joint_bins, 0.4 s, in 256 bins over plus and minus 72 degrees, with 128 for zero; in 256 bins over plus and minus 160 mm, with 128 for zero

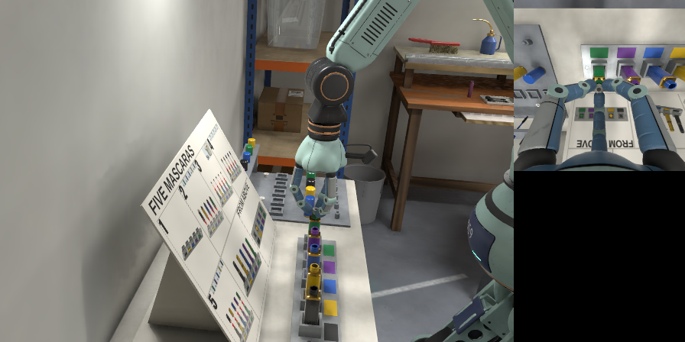R joints -13 24 116 -3 33 -46, 411 99 99, 0 0 -100, 48 87 0, 11, tips 0 -14 146, 11 6 146, -12 7 146. Torso joints 280. Base. Camera 430 977 559, 10 -91 -41, -99 -13 4

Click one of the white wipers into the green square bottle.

128 129 128 128 127 128 15 128 128 128 128 128 128 128 128 128 128 128 128 128
